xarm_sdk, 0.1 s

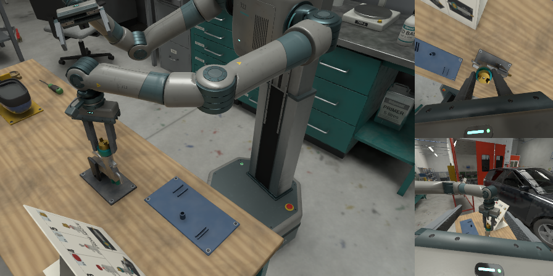R 671 -161 464, 22 96 -19, 96 -25 -15, 128. L 747 35 201, 0 0 -100, 71 -71 0, 48. Base. Camera 921 822 889, -44 -61 -66, -82 58 1
right.set_servo_cartesian([670.5, -161.0, 463.9, -141.4, -75.7, 37.7])
right.set_gripper_position(850)
left.set_servo_cartesian([747.1, 35.1, 201.3, 179.9, -0.2, 45.2])
left.set_gripper_position(319)
base.move(0.0, 0.0, 0.0)

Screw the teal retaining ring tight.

right.set_servo_cartesian([670.0, -161.0, 464.1, -141.3, -75.6, 37.7])
left.set_servo_cartesian([745.4, 34.8, 201.3, 179.9, -0.1, 10.2])
left.set_gripper_position(288)
base.move(0.1, -0.1, 0.0)
